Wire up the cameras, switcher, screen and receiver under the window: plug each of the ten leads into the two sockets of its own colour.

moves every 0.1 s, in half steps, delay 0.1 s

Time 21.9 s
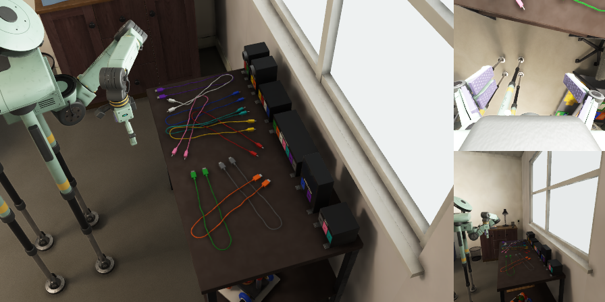C550 R404808532500600500544500410120e403773619

hold
B501499500
B502495499
B504490497
B506484496
B508479495
B509474494
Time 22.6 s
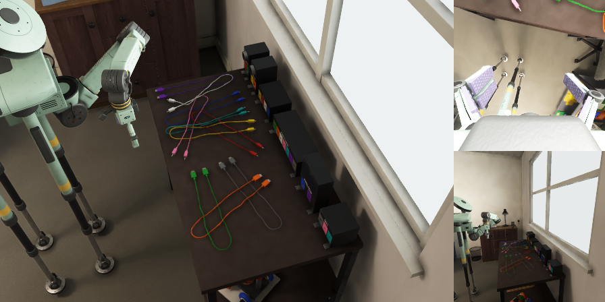C550 R407808529500600500543500410120e406773615

B511471492
B512467492
B514464491
B515461490
B515458489
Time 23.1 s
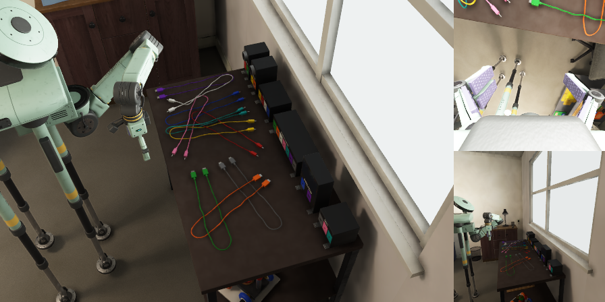C550 R418808513500600500541500409120e420773600

B516457489
B516456489
B516457489
B516456489
B516457490
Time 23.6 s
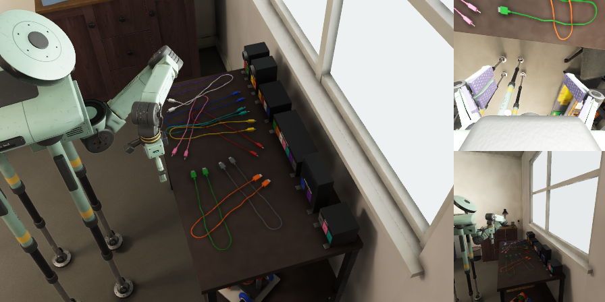C550 R434808491500600500537500407120e440773577

B515459490
B515461490
B513465491
B512469492
B510473493
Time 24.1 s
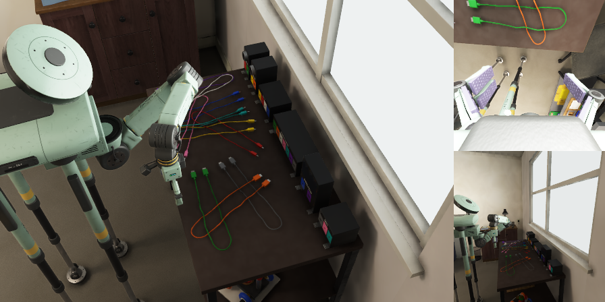C550 R449808470500600500534500406120e457773556

B509476494
B507482496
B505487497
B503492498
B501496499
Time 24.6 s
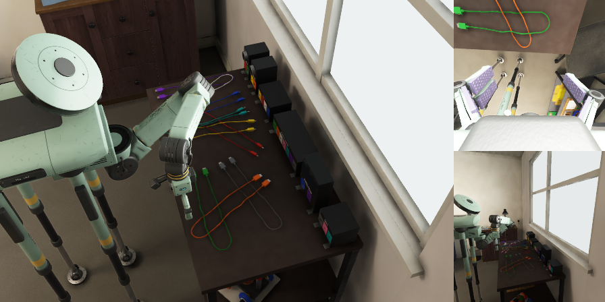C550 R456808458500600500532500405120e466773544

hold
hold
R495506520500498500460
R490512542500492500460
R485518569500474500460
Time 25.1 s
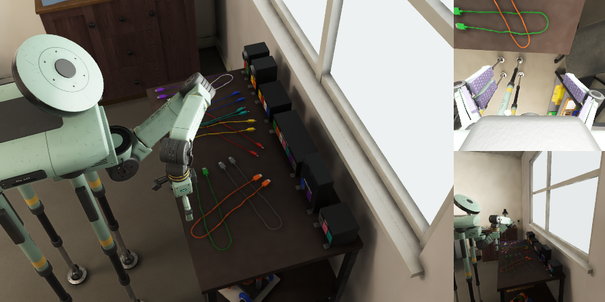C550 R456809458500600500532500405120e466773544

R481524585500454500460
R481526587500438500460
R485524581500428502460
R489520574502426502460
R491520574502426502460
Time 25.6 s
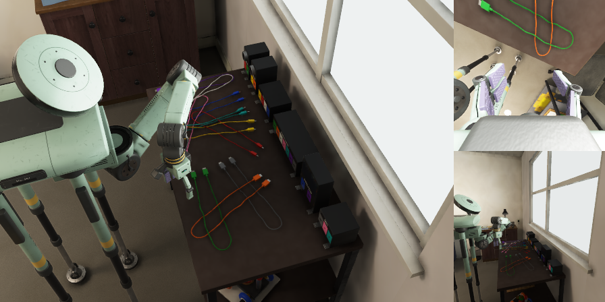C550 R451815479500600499570499428084e452777567

R491522578502426500500e399502572
R493522578500428500500
R493522580500428500500
R493522584500426502500
R493520584502426502500
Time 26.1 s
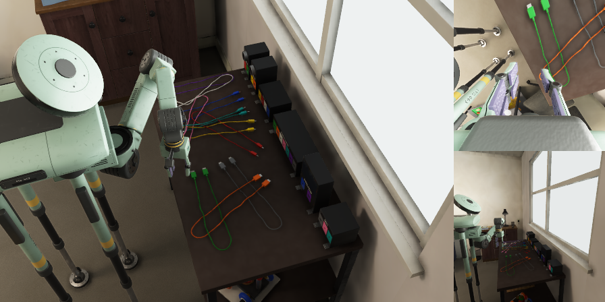C550 R449821500500600499599500489044e425779585

R493522586502426500500
R493522590502426500500
R492522592502426500500e374520513
R492522594502426500500
R490522594500426500500
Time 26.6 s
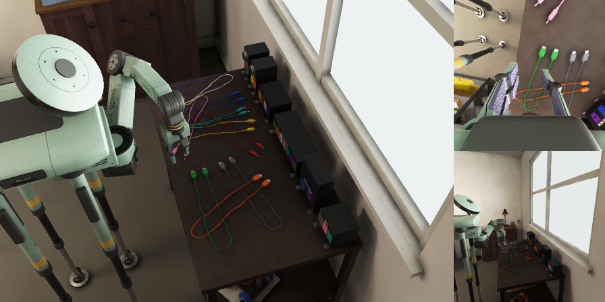C550 R447826523500600500584500555044e393786593

R488520597500426500500
R488520597502428500500
R486520597502428500500
R484522599502428500500
R482522603502426500500
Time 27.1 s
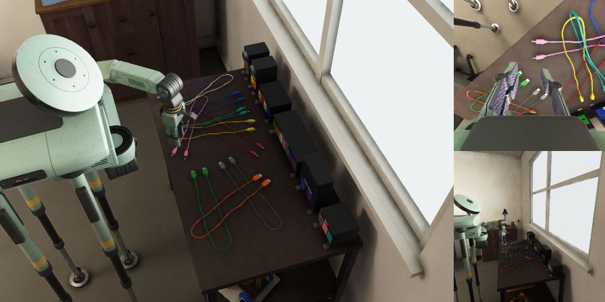C550 R443832549500600499530501595044e365792589

R480522603502432500500
R480522601502446500500e449504472
R480522595502462500500
R485516573502480500500
R490510546502494500500
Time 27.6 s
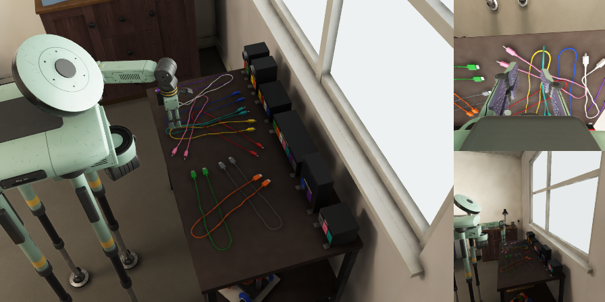C550 R437838575500600499475501597044e349795582

R497506520
R500502506502500502500
hold
hold
hold
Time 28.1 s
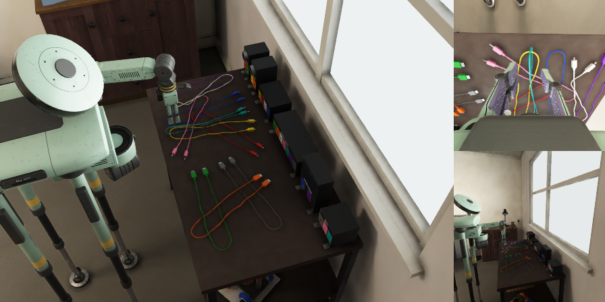C550 R436840581500600500472500596044e347796581

hold
R498522500500500498480
R496546498
R494562498500500500500
R496558500
R498544500
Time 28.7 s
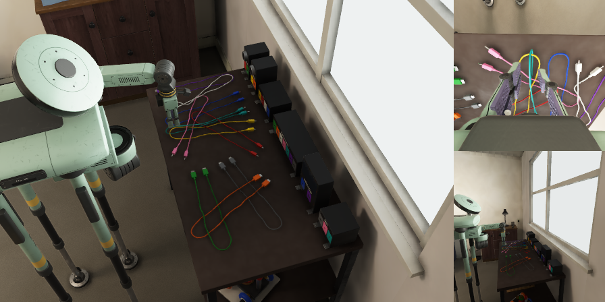C550 R435848581500600500472500596028e346801581

R500528500
R500512500
hold
hold
R500500500500500500476
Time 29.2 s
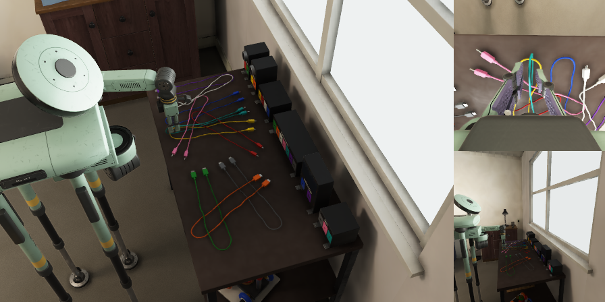C550 R435855581500600500472500596024e345804582

hold
hold
hold
hold
hold
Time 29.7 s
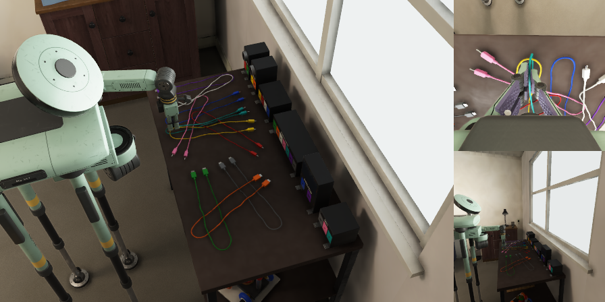C550 R435855581500600500472500596003e345804582

hold
hold
R500482500
R502462500
R506430502502500494500
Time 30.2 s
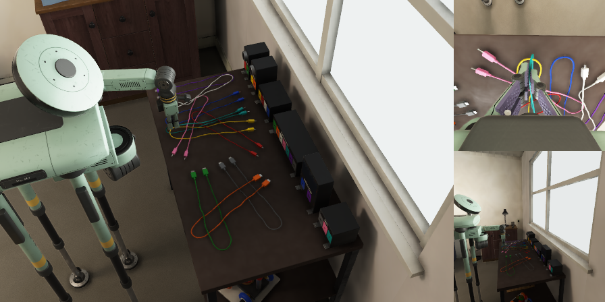C550 R435852581500600500472500596002e345803581

R510406506504502488500
R518390509505508480500
R524390511507518472500
R520394509511532470500
R510396506513544471500e486500489
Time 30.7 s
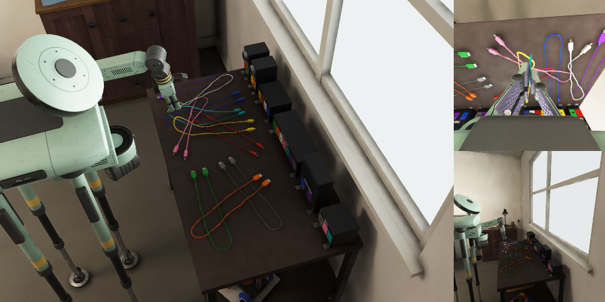C550 R439826583517598504481499598002e344798579

R504394504517548473500e481490483
R502392502521550473500e490496490
R502398502525548473500
R502400502527548473500
R500396502531546475500
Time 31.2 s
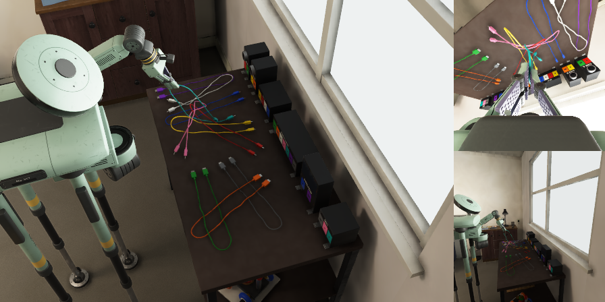C550 R440798584544590509522480595002e342798577

R500396502533544475500e510500508
R500396502535544475500e498486494
R500396500537542475500e500486496
R500400500539538474500e512494508
R502398502541538474500e523496515
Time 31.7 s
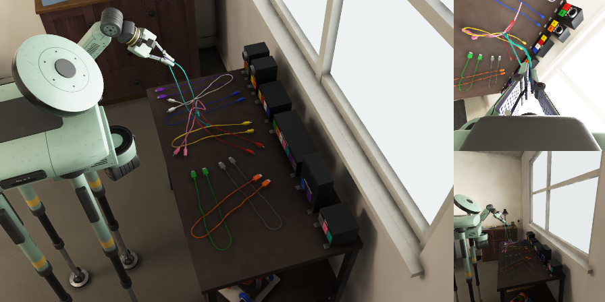C550 R440771584566574513548445569002e343797578

R500398502541532472500
R500398502537526469500
R502408502527514469500
R502422502515506473500
R502446500507502480500
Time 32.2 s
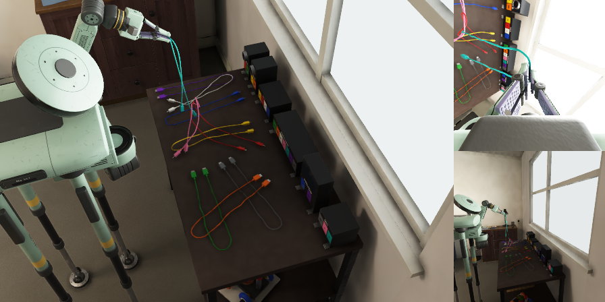C550 R440745585585550515542417536002e349796582

R500468500501500486500
R500486500500500492500
R500496500
hold
hold
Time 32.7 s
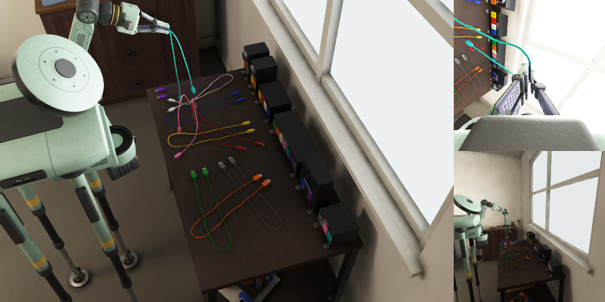C550 R440739584589542515535413535002e350796583

hold
hold
hold
hold
hold
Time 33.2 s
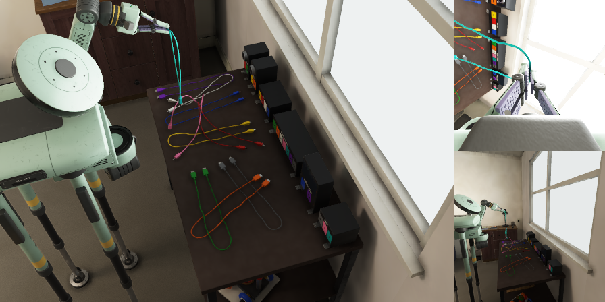C550 R440739584589542515535413535002e350796583

hold
hold
hold
hold
hold
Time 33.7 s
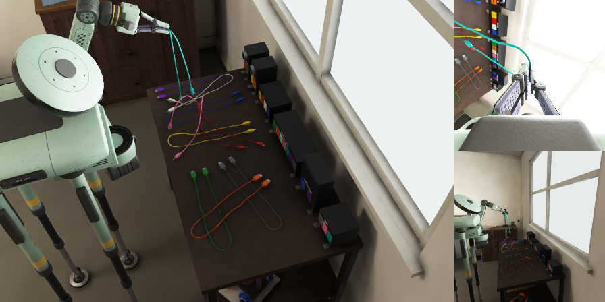C550 R440739584589542515535413535002e350796583

hold
hold
hold
hold
hold
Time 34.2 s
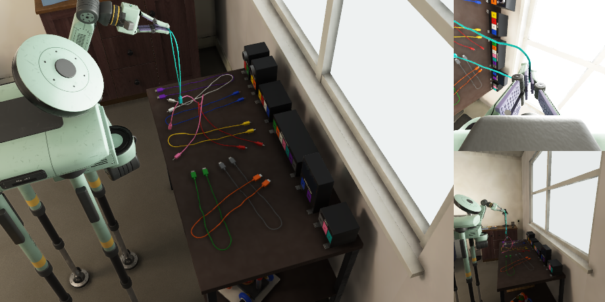C550 R440739584589542515535413535002e350796583

hold
hold
hold
hold
hold
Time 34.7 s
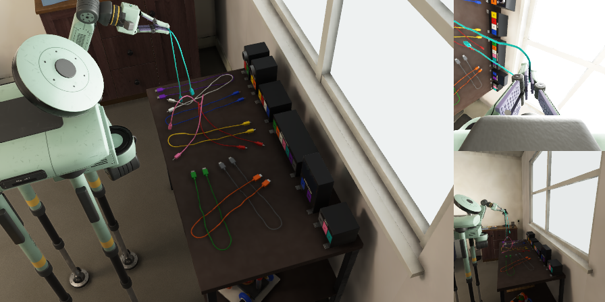C550 R440739584589542515535413535002e350796583

hold
hold
hold
hold
hold
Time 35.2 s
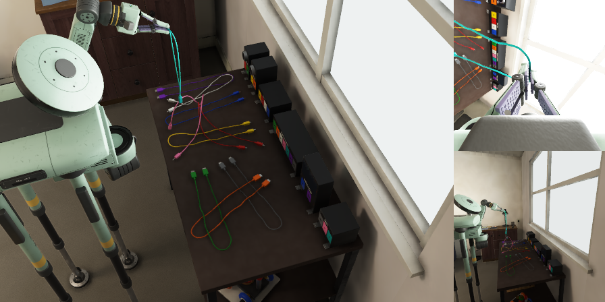C550 R440739584589542515535413535002e350796583

hold
hold
hold
hold
hold
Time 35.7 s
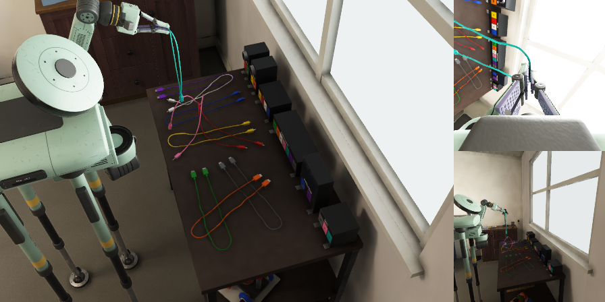C550 R440739584589542515535413535002e350796583

hold
hold
R516504499494502500500
R536508497484502501500
R562516496464500501500
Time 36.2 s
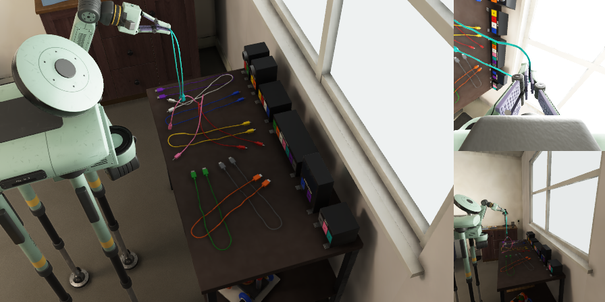C550 R442739584589543513535414537002e350796583

R580520493448494502500
R588522493436488504500
R592524492430484507500
R592524490432482511500
R592524490432480513500
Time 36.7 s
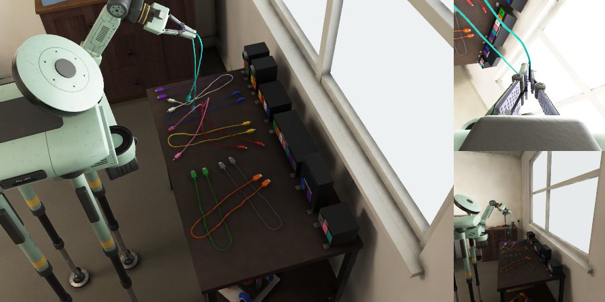C550 R464745583587549497533447578002e360791587

R592522490435478515500
R596524490433474517500
R593528484435472523500
R589530477437472524500e570472505
R579534465441472526500e579492513
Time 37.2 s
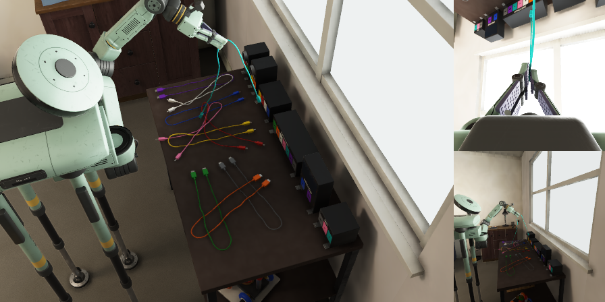C550 R489752579580558483516507598002e374781588

R572542453447472528500e576498511
R564552435459478530500e576504511
R555560416467486531500e574502507
R542564408481496529500e574508505
R534566403489504528500e574508501
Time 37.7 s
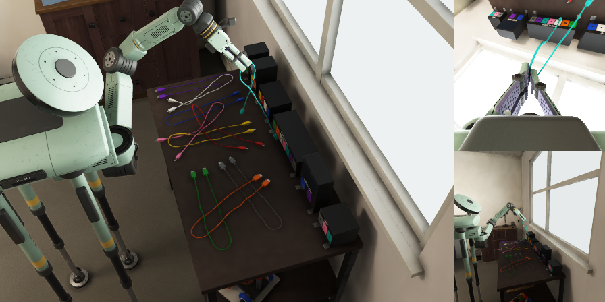C550 R507765563567569472490546588002e395780591

R532570401495506526500e576504495
R532572399497506526500e584510493
R532574403501506526500e584506487
R532578405503506528500e593510480
R530582407505504528500e591510474
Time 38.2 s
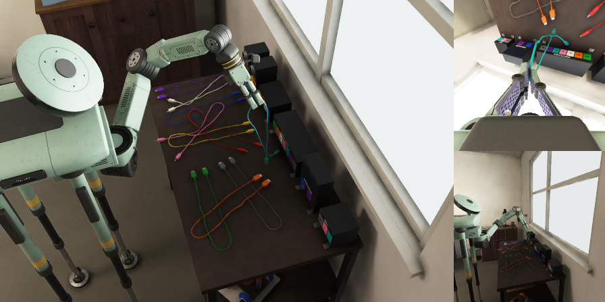C550 R516785536546582467483545588002e416782589

R528584409507502526500e581500469
R528586409509502524500e591512464
R529584411511502522500e592518458
R529590411515502523500e592510446
R529592411517500523500
